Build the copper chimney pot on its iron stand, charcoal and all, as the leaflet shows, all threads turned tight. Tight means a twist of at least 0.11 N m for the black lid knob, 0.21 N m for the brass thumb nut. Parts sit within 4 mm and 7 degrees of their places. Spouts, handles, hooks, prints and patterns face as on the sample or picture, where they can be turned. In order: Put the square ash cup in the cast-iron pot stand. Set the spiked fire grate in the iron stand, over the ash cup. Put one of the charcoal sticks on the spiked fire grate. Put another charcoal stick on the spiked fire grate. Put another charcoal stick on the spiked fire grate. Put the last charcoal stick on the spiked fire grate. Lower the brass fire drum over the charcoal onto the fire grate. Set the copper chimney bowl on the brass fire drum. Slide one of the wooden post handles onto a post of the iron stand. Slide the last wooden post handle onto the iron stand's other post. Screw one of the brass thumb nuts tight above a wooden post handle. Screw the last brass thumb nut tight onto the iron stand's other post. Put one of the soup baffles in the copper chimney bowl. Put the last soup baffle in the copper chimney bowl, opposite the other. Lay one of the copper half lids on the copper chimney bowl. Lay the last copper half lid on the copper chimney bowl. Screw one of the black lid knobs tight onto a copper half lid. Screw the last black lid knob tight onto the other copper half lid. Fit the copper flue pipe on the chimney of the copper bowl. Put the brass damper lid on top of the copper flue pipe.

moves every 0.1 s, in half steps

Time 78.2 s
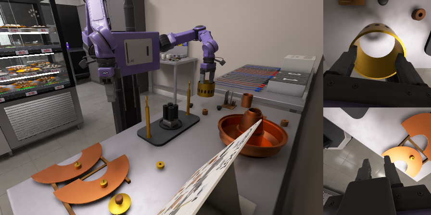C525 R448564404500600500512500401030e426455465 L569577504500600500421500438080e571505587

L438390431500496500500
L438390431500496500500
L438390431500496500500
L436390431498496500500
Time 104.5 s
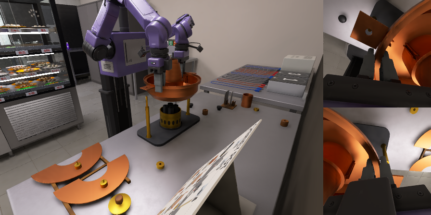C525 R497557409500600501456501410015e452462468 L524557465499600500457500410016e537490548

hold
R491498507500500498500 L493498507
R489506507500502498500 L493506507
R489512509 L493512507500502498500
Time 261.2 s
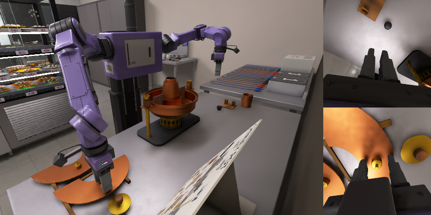C525 R451611343500600500568500426044e422503401 L583564497501600500461500408015e571504580

hold
hold
hold
R500500500500500500460
R500500500500500500460
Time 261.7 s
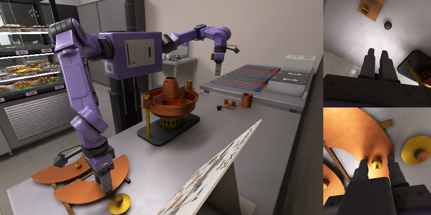C525 R451612343500600500568500426028e422504401 L583564497501600500461500408015e571504580

R500500500500500500472
hold
R502484502
R504458504
R513424513
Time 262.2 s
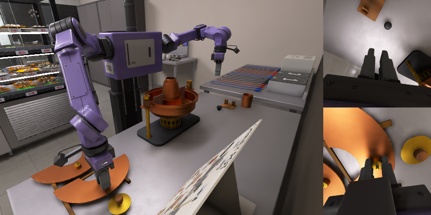C525 R452610343500600500568500426021e422502401 L583564497501600500461500408015e571504580

R524398528
R538382543 L500498502
R547376554500498502500
R551376558
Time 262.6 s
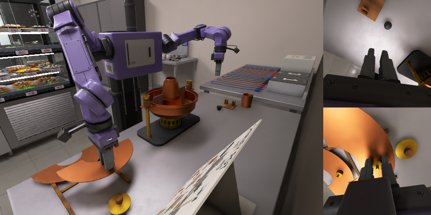C525 R457593348501600500568499427021e421489406 L583564497501600500461500408015e571504580

R551378560 L500500500
R551380560
R551380560
R555382564502498500500
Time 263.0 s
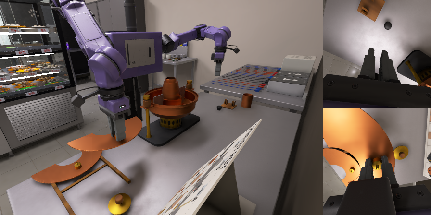C525 R465574358500600499568500427021e421475415 L583564497501600500461500408015e571503580

R562388567
R568398575
R575410584500498500500
R582426592
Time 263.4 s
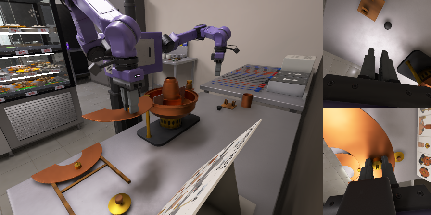C525 R476557369500600500569500427021e423466424 L583564497501600500461500408015e571503580

R586438597500496500500
R591450601
R593458603
R593468605
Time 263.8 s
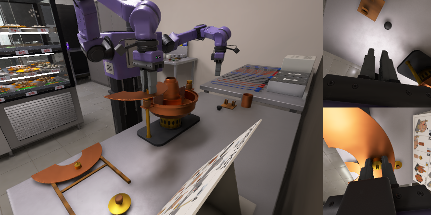C525 R490548385500600499570499428021e429461433 L583564497501600500461500408015e571503580

R595474605502498500500
R595482607e558494549
R595488607502496500500
R595494607
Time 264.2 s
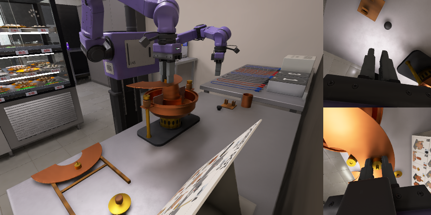C525 R506545401500600500571500429021e438460441 L583564497501600500461500408015e571504580

R595498607
R588512599500498500500
R580536588
R560556567500498500500
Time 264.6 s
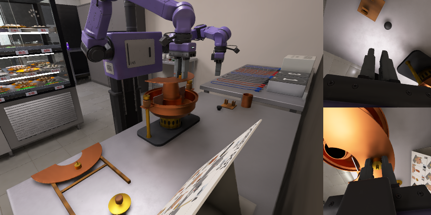C525 R520546418500600499572500430021e448462448 L583564497501600500461500408015e571504580

R535566539
R513556517
hold
R498514500
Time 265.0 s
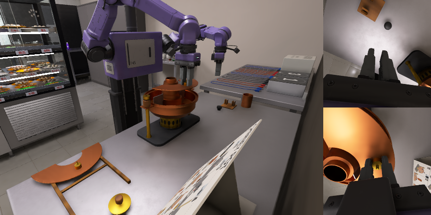C525 R525556423500600500572500431021e453465448 L584564497501600500461500408015e571504580

hold
hold
hold
R502516498
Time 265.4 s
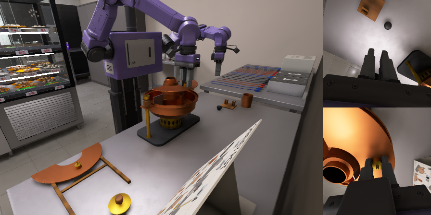C525 R525556423500600500572500431021e454465448 L583564497501600500461500408015e571504580

R502534496502500500500
R502548496
R502548496
R500542500
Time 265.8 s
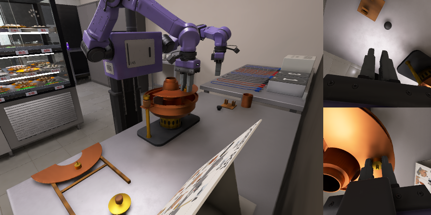C525 R525563422500600500572500431021e456468446 L583564497501600500461500408015e571504580

R498534502
R496530502
R496526502
R496524502
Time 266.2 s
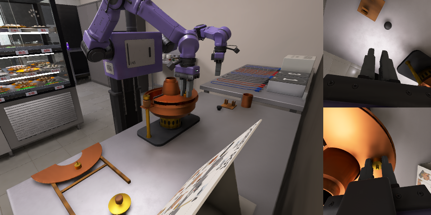C525 R525568422500600500572500431021e458469446 L583564497501600500461500408015e571504580

R498522502
R498520502
R498516500
R498510500
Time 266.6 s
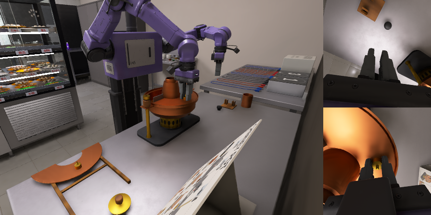C525 R525572422500600500572500431021e459471445 L583564497501600500461500408015e571504580

hold
hold
R500504500500500500511
hold
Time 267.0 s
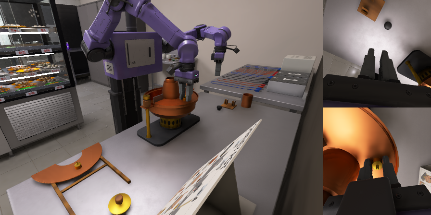C525 R525573422500600500572500431033e459471445 L583564497501600500461500408015e571504580

hold
R500500500
R500496500
R500482500
R500464500
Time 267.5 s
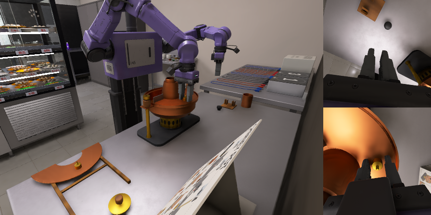C525 R525572422500600500572500431032e459471445 L583564497501600500461500408015e571504580

R500442500
R498426500
R498430500
R500442500
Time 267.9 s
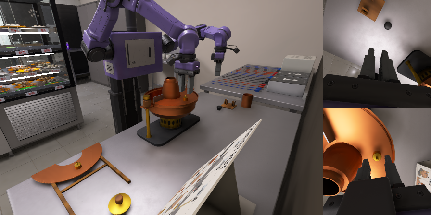C525 R525562422500600500572500430032e455467447 L583564497501600500461500408015e571504580

R500466500
hold
R500494500
hold
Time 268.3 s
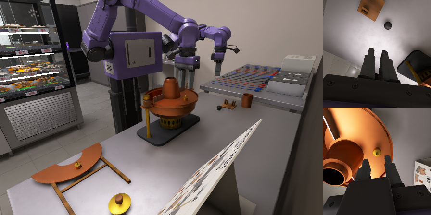C525 R525558422500600500572500431032e454466447 L583564497501600500461500408015e571504580

hold
hold
Re497502490
Re485508459
Re474518428
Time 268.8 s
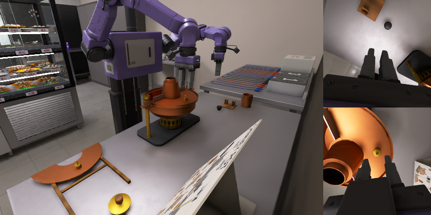C525 R525558423500600500572500431032e453466445 L583564497501600500461500408015e571504580

Re466530408
Re466540402
R500500500e468550404
R500500500500500500500e470560406
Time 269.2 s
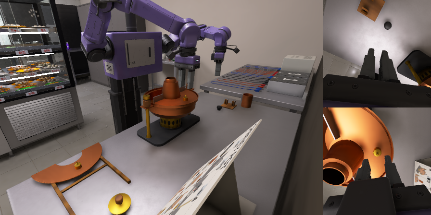C525 R525558423500600501572500431032e448471431 L583564497501600500461500408015e571504580

Re475570412
Re477578420
Re485564441
hold
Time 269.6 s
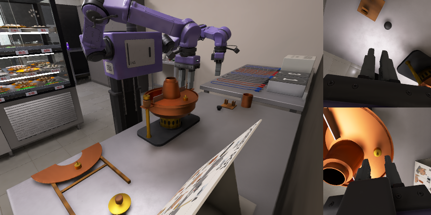C525 R525558423500600500572500431032e444483417 L583564497501600500461500408015e571504580

hold
hold
hold
hold
